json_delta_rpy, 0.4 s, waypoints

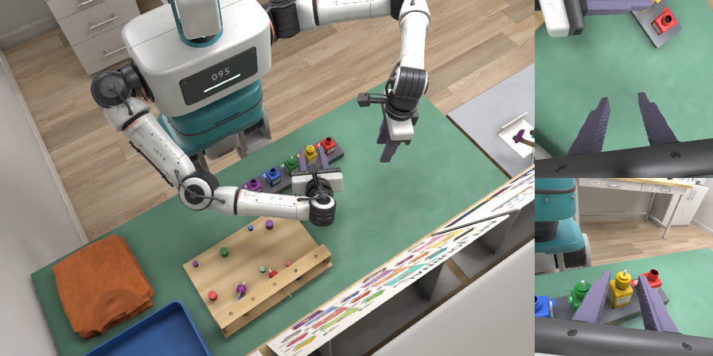R 320 165 100, -78 43 -45, 46 89 5, 42. L 455 293 196, 0 0 -100, -88 48 0, 45. Base. Camera 836 -251 1178, -42 22 -88, 51 86 -3

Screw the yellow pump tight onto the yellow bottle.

{"right": {"position": {"x": -0.3, "y": -0.4, "z": 24.0}, "rotation": {"roll": 2.6, "pitch": -38.5, "yaw": 24.7}}, "left": {"position": {"x": -0.1, "y": -0.7, "z": 0.3}}, "base": {"forward": -0.5, "left": 0.0, "turn_left": 0.0}}
